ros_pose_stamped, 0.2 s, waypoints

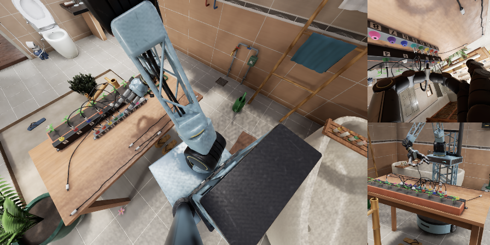R 615 139 215, 23 75 -62, -76 54 37, 6, tips 0 -18 158, 30 98 176, 0 11 158, -30 95 177. Base. Camera -8 163 830, 39 -30 -87, -61 -79 0
pose: {position: {x: 0.6151, y: 0.1387, z: 0.2155}, orientation: {x: -0.345, y: 0.831, z: 0.336, w: 0.276}}
gripper: {position: 0.0061}
thumb: {thumb_x: 0.0000, thumb_y: -0.0184, thumb_z: 0.1575}
index: {index_x: 0.0303, index_y: 0.0976, index_z: 0.1755}
middle: {middle_x: 0.0000, middle_y: 0.0110, middle_z: 0.1580}
ring: {ring_x: -0.0303, ring_y: 0.0947, ring_z: 0.1767}
base: {forward: 0.0000, left: 0.0000, turn_left: 0.000}

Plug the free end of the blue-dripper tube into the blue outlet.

pose: {position: {x: 0.6878, y: 0.1735, z: 0.1871}, orientation: {x: -0.356, y: 0.735, z: 0.342, w: 0.464}}
gripper: {position: 0.0000}
thumb: {thumb_x: 0.0000, thumb_y: 0.0036, thumb_z: 0.1416}
index: {index_x: 0.0303, index_y: 0.0974, index_z: 0.1757}
middle: {middle_x: 0.0000, middle_y: -0.0216, middle_z: 0.1314}
ring: {ring_x: -0.0303, ring_y: 0.0952, ring_z: 0.1761}
